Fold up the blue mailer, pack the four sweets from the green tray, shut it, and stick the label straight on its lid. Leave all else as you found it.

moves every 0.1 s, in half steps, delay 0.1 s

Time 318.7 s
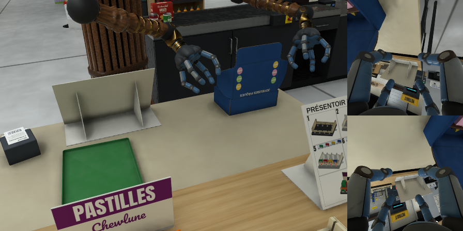C529 R527629558555563445572431493099t500440679i560500679m500559679r440500679e416544532 L650628598488563424554569549100t500560679i560500679m500440679r440500679e589568729

L467388515529490491500i495500500m500505500r505500500e533370524
L458398510530490493500t500495500i495500500m500505500r505500500e525374506
L447410500528492494500i495500500m500505500r505500500e517382490
L437420491525494493500t500496500i495500500m500505500r505500500e511386480
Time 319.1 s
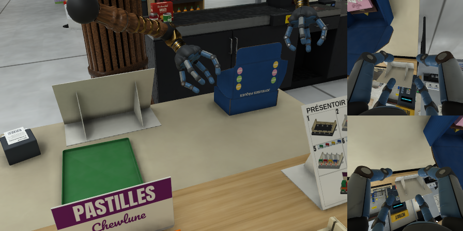C529 R526628558555563445572431493099t500440679i560500679m500559679r440500679e416544532 L643606601498578438553554566087t500553679i554500679m500446679r446500679e595543737

L423432485523494494500t500496500i495500500m500505500r505500500e505396472
L411442483524494495500t500496500i495500500m500505500r505500500e499402463
L408452481523494496500t500496500i495500500m500505500r505500500e495414452
L411460479518494496500t500496500i495500500m500505500r505500500e494432448
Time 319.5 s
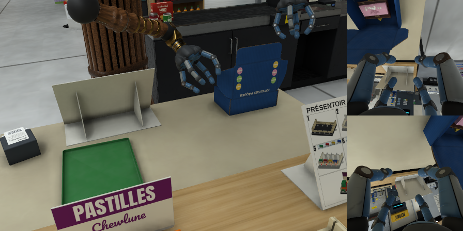C529 R527628558555563445572431493099t500440679i560500679m500559679r440500679e417543532 L629594599504587451551540576078t500549679i548500679m500452679r451500679e596517733

L418470478516496497500t500496500i495500500m500505500r505500500e493446451
L422484478513498499500t500496500i495500500m500505500r505500500e494462448
L429496480508498498500t500496500i495500500m500505500r505500500e494476454
L433504478506498499500t500496500i495500500m500505500r505500500e495486456
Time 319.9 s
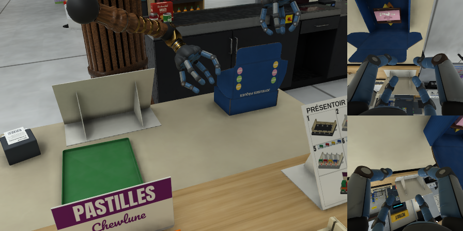C529 R527628558555563445572431493099t500440679i560500679m500559679r440500679e417544532 L609588594509592463549529583065t500543679i542500679m500458679r458500679e594504724

R498498501 L435508479t500496500i495500500m500505500r505500500e496492458
L435510479504500500500t500496500i495500500m500505500r505500500
L436510481504500500500t500496500i495500500m500505500r505500500
L443510480504500498500t500496500i495500500m500505500r505500500
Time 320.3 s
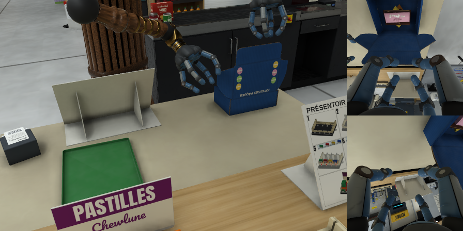C529 R527628558555563445572431493099t500440679i560500679m500559679r440500679e417544532 L597590590510593466548526584056t500539679i537500679m500463679r463500679e593500716

L464504488t500496500i495500500m500505500r505500500
L486500498t500496500i495500500m500505500r505500500
Lt500496500i494500500m500505500r505500500e499500494
L499498503t500496500i494500500m500506500r505500500
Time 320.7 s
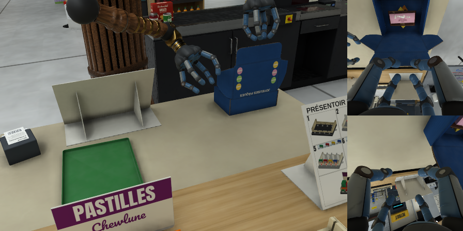C529 R527629558555563445572431493099t500440679i560500679m500559679r440500679e417544532 L589591587510594467548524584043t500533678i530500679m500470679r469500679e592499711

Lt500496501i494500500m500506500r505500500
Lt500496501i494500500m500506500r505500500
Lt500495500i494500500m500506500r505500500
Lt500494500i494500500m500506500r506500500
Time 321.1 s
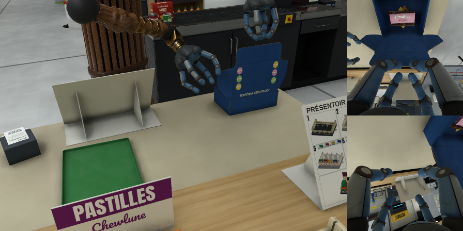C529 R527629558555563445572431493099t500440679i560500679m500559679r440500679e417544532 L589591587510594467548524584032t500528679i523500679m500477679r475500679e592499711

Lt500494500i494500500m500506500r506500500
Lt500494500i494500500m500506500r506500500
Lt500494499i493500499m500507499r506500499
Lt500494499i493500499m500507499r506500499
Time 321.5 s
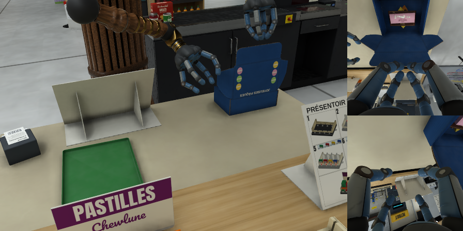C529 R527629558555563445572431493099t500440679i560500679m500559679r440500679e417544532 L589591587510594467548524584019t500521679i517500680m500482680r481500679e592499711

L499498503t500495500i494500500m500506500r506500500
L499500503t500496500i494500500m500506500r505500500
Lt500495500i494499499m500506499r505500500
Lt500495500r506499500
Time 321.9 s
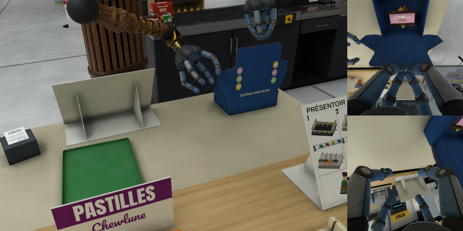C529 R527629558555563445572431493099t500440679i560500679m500559679r440500679e417544532 L590592587510594467548524584006t500515679i511501681m500489681r487501680e592499711

Lt500494500i495499498r507499499
Lt500493499
L500502500t500496498i493500497m500508497r507500497
L502510495t500494496i490500495m500511495r511500495
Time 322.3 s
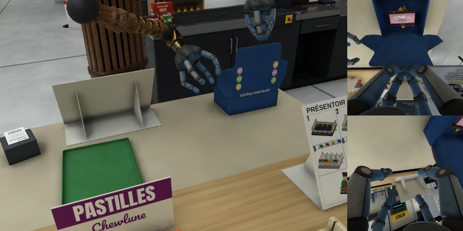C529 R527629558555563445572431493099t500440679i560500679m500559679r440500679e417544532 L590592587510594467548524584004t500512681i511500681m500488681r489500681e592499711

L503516492500498500500
L503516492i490500495
L502516495
L500516496i491500495m499510495r509500495
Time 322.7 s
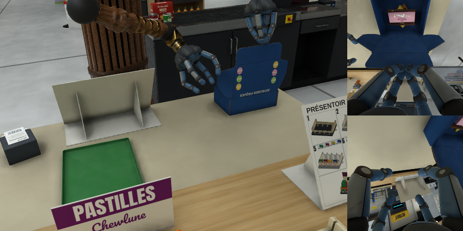C529 R527629558555563445572431493099t500440679i560500679m500559679r440500679e417544532 L591595585510594467547524585003t500512680i511500681m500489681r490500682e592501709

L498512496
Li491501496
Li491502497m498510496r509501496
Lm498509496
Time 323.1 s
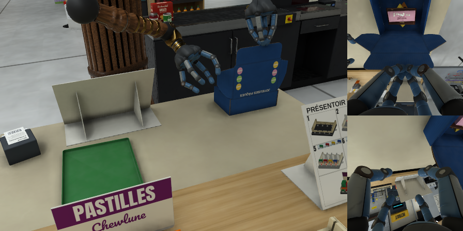C529 R526628558555563445572431493099t500440679i560500679m500559679r440500679e417543532 L591597585511594467547525585002t500512680i509500681m500490681r490500681e593503709

Li492503497
L496508511t500494497m497508496
L490510526i493504496m497507496r509501495e501498513
L486512537i494504496m496507496e502496519
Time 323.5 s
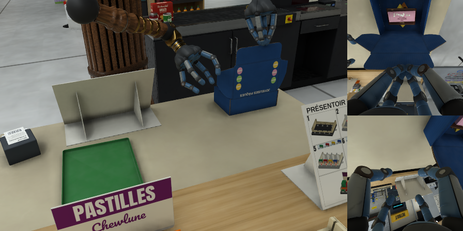C529 R526629558555563445572431493099t500440679i560500679m500559679r440500679e417544532 L591597586511594467547525585002t500512680i509500682m500490681r489501682e593503709

L486514542t500495496i494504496m496506496e503498525
L487516539i495505496
L489520534i495505497m495505497r508501496
L490524531r508502496
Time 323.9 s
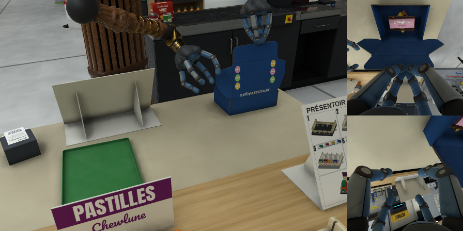C529 R526628558555563445572431493099t500440679i560500679m500559679r440500679e417544532 L588597594511594466547525584003t500513680i509501681m500490681r490501681e593500716

L489528529m495504497
L491534528t500492496i490503495m496509495r511501494
L493538527i489502495m497510495r512500494
L492540526t500491496i488501495
